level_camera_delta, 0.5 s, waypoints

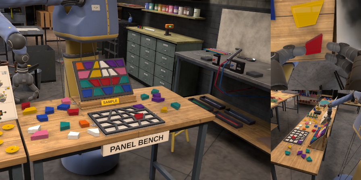R -625 649 1515, -3 100 -2, -93 -3 -37, 46, tips 0 -35 159, 15 34 160, -15 34 160. Base. Camera 693, 2 34 94, 100 -6 0

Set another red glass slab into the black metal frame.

R504520505500499500501t500499500i500500500m500500500 B500500500
